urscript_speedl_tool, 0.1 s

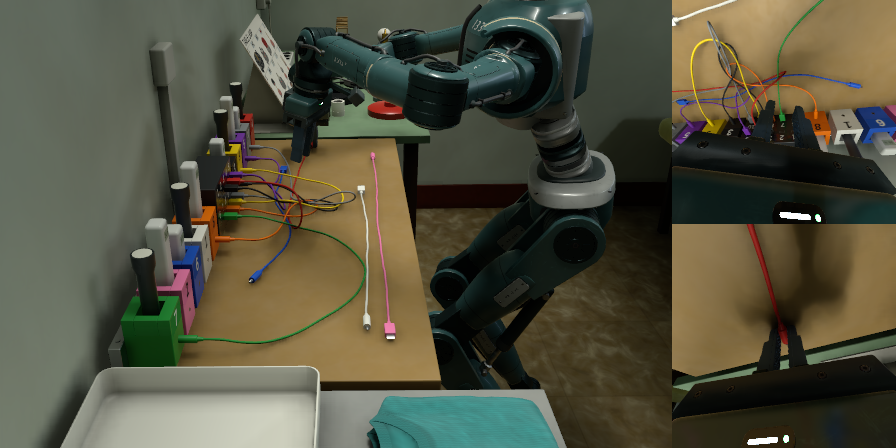R -79 623 1805, 4 94 34, -99 0 12, 11. L -76 458 1270, -19 98 8, -39 0 -92, 26. Base. Camera 638, -1 43 90, 100 2 0

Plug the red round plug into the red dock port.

speedl(in_tool([0.000, 0.000, 0.000, 0.00, 0.00, 0.00]), a=5) # right
rq_move(255) # right
speedl(in_tool([0.000, 0.000, 0.000, 0.00, 0.00, 0.00]), a=5) # left
rq_move(195) # left
set_base([0.000, 0.000, 0.00])
